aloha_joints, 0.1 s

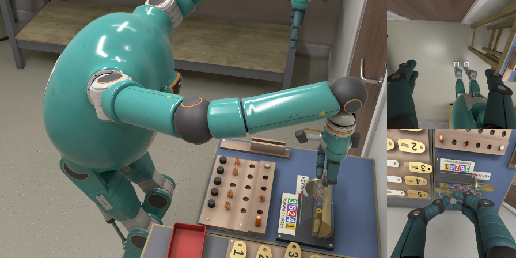R joints 125 66 -86 54 107 -103 -82, 608 -348 165, -1 4 -100, -14 99 4, 3, tips 0 -11 145, 12 11 146, -12 9 146. L joints 129 72 -75 91 -67 106 -38, 496 223 203, 0 0 -100, 0 -100 0, 126, tips 0 75 145, 12 -74 147, -12 -74 147. Torso joints 415. Base. Camera 492 -1180 974, -17 74 -65, 98 22 0
[2.254, 1.254, -1.315, 1.592, -1.164, 1.856, -0.667, 1.00, 0.000, 0.075, 0.145, 0.012, -0.074, 0.147, -0.012, -0.074, 0.147, 2.189, 1.159, -1.497, 0.943, 1.871, -1.802, -1.432, 0.03, 0.000, -0.011, 0.145, 0.012, 0.011, 0.146, -0.012, 0.009, 0.146, 0.415, 0.000, 0.000, 0.000]

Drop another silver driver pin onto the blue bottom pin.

[2.253, 1.255, -1.315, 1.591, -1.163, 1.855, -0.668, 1.00, 0.000, 0.075, 0.145, 0.012, -0.074, 0.147, -0.012, -0.074, 0.147, 2.182, 1.162, -1.496, 0.951, 1.866, -1.790, -1.429, 0.00, 0.000, -0.006, 0.143, 0.012, 0.006, 0.145, -0.012, 0.006, 0.145, 0.415, 0.000, 0.000, 0.000]
